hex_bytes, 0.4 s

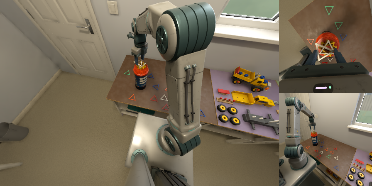R 1 474 529, 0 100 0, 62 0 78, 56. Base. Camera 1538, 0 87 49, 100 0 0

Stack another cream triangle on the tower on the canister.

7B88AD8367F180683293E800800800
